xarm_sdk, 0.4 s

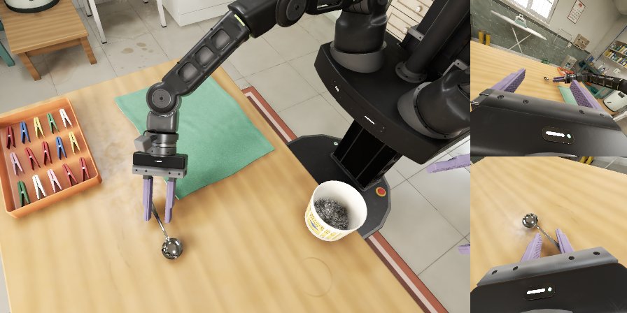R 787 16 25, 42 61 -67, 82 -57 -1, 36. L 411 331 283, 91 -38 -19, -33 -91 24, 110. Camera 799 304 659, -33 -45 -83, -86 51 6
right.set_servo_cartesian([787.1, 16.4, 24.8, -179.5, -48.1, 54.6])
right.set_gripper_position(276)
left.set_servo_cartesian([411.0, 331.2, 282.8, 128.0, -72.3, 30.7])
left.set_gripper_position(850)

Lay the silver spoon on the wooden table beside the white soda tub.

right.set_servo_cartesian([770.3, 20.9, 21.7, -179.9, -48.1, 54.9])
right.set_gripper_position(183)
left.set_servo_cartesian([410.8, 331.2, 282.8, 128.0, -72.4, 30.8])
